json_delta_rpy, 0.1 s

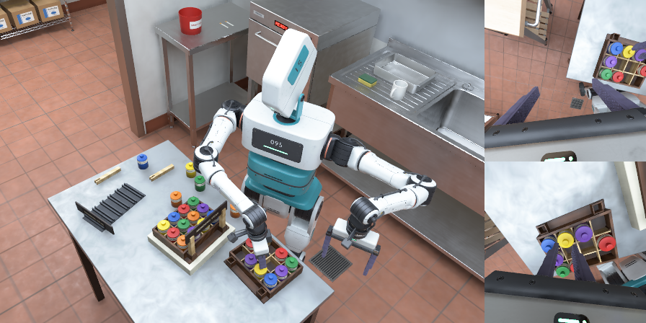R 477 109 120, -9 12 -99, -79 -61 0, 32. L 433 378 249, 0 0 -100, -1 -100 0, 128. Base. Camera 1275 380 1406, -66 -30 -69, -45 89 4

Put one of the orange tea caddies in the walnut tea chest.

{"right": {"position": {"x": 0.4, "y": -0.8, "z": 2.6}, "rotation": {"roll": -2.1, "pitch": -1.3, "yaw": 0.0}}}
